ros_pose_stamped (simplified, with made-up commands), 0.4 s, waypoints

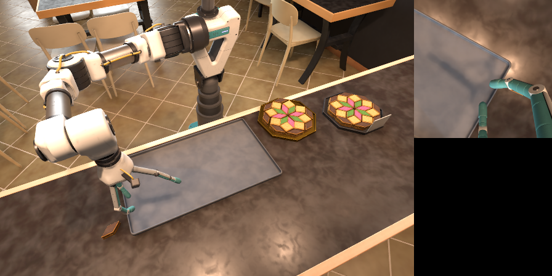R 568 -525 72, 7 1 -100, -9 -100 -2, 113, tips 0 -138 177, 17 10 199, -27 15 200. Base. Camera 950 -452 721, -59 26 -77, 44 90 -4
pose: {position: {x: 0.5679, y: -0.5251, z: 0.0720}, orientation: {x: -0.998, y: 0.043, z: -0.035, w: 0.006}}
gripper: {position: 0.1128}
thumb: {thumb_x: 0.0000, thumb_y: -0.1378, thumb_z: 0.1773}
index: {index_x: 0.0170, index_y: 0.0101, index_z: 0.1995}
middle: {middle_x: -0.0269, middle_y: 0.0151, middle_z: 0.1996}
base: {forward: 0.0000, left: 0.0000, turn_left: 0.000}

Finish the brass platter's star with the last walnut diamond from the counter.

pose: {position: {x: 0.5904, y: -0.6088, z: 0.0440}, orientation: {x: -1.000, y: 0.003, z: -0.024, w: 0.000}}
gripper: {position: 0.1125}
thumb: {thumb_x: 0.0000, thumb_y: -0.1370, thumb_z: 0.1777}
index: {index_x: 0.0170, index_y: 0.0102, index_z: 0.1994}
middle: {middle_x: -0.0267, middle_y: 0.0151, middle_z: 0.2001}
base: {forward: 0.0001, left: 0.0000, turn_left: 0.000}
